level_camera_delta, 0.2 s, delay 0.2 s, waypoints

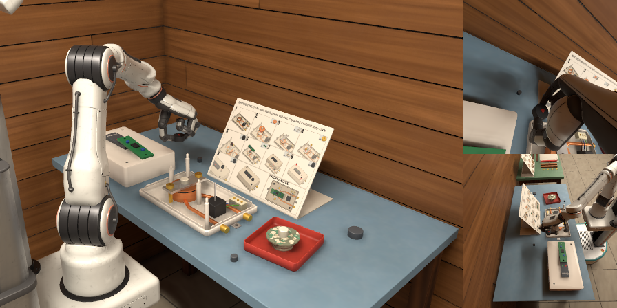R -174 653 1573, -1 100 3, 90 -1 43, 18, tips 24 39 154, 24 93 156, 9 64 89, -14 60 80, -31 60 72. Base. Camera 787, 1 41 91, 100 -2 0

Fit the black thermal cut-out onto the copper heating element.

R519500387497536499485t501513496i502487495m500500500r500500500l501499500 B500500500
